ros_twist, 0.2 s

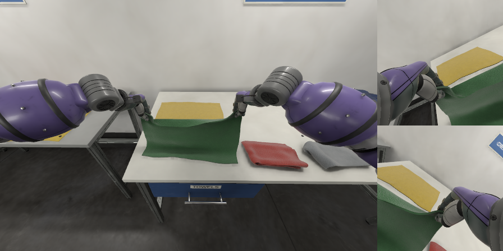R 603 -197 991, 16 0 -99, 99 0 16, 0, tips 17 43 123, 21 56 125, 4 54 124, -12 50 122. L 604 173 978, 16 -17 -97, -99 -2 -16, 1, tips 14 -39 124, 21 -54 126, 4 -55 125, -12 -48 120. Base. Head 0 40. Camera 182 0 1288, 76 0 -65, 0 -100 0

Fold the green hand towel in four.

right_twist: {linear: {x: 0.089, y: 0.001, z: -0.070}, angular: {x: 0.00, y: 0.06, z: 0.00}}
right_gripper: {position: 0.000}
right_thumb: {thumb_x: 0.000, thumb_y: 0.000, thumb_z: 0.000}
right_index: {index_x: 0.000, index_y: 0.000, index_z: 0.000}
right_middle: {middle_x: 0.000, middle_y: 0.000, middle_z: 0.000}
right_ring: {ring_x: 0.000, ring_y: 0.000, ring_z: 0.000}
left_twist: {linear: {x: 0.092, y: 0.000, z: -0.072}, angular: {x: 0.00, y: 0.00, z: 0.00}}
left_gripper: {position: 0.000}
left_thumb: {thumb_x: 0.000, thumb_y: 0.000, thumb_z: 0.000}
left_index: {index_x: 0.000, index_y: 0.000, index_z: 0.000}
left_middle: {middle_x: 0.000, middle_y: 0.000, middle_z: 0.000}
left_ring: {ring_x: 0.000, ring_y: 0.000, ring_z: 0.000}
cmd_vel: {linear: {x: 0.000, y: 0.000}, angular: {z: 0.00}}
head: {pan: 0.00, tilt: 0.00}
